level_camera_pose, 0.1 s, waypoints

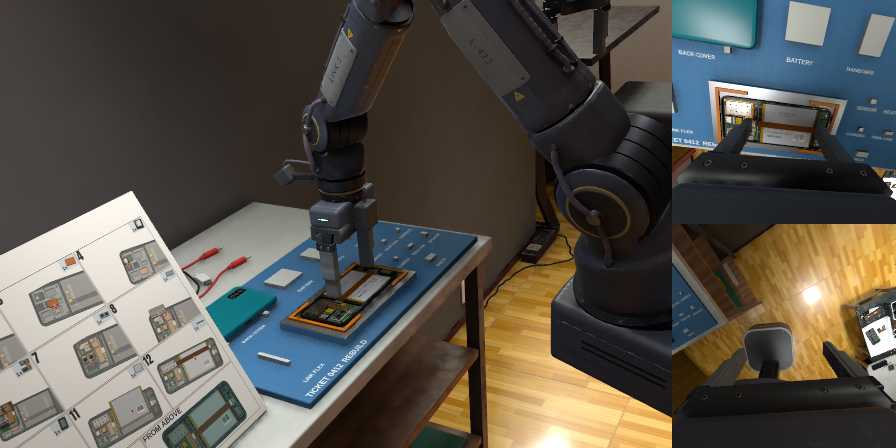R 375 292 1320, 0 100 0, 82 0 57, 110. L -30 504 1002, 0 100 0, 49 0 87, 90. Base. Camera 557, -4 39 92, 99 10 0
R594573580500600500582500557110 L492626501500600500549500587090 B500500500

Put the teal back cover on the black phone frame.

L485626499500600499528501596090
